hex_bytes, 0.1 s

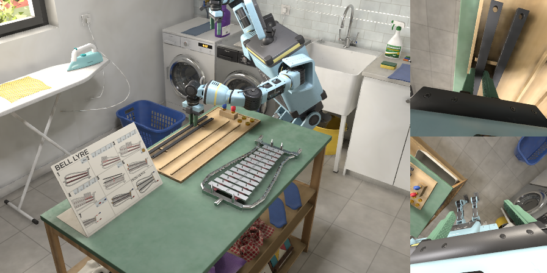R 64 759 2522, 0 100 0, -31 0 95, 110. L -62 1117 2003, 0 100 0, 80 0 -60, 17. Base. Camera 1145, 0 51 86, 100 0 0

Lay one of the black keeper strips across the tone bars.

8008008008008008000007FF7FF7DC800800800FFD800800800
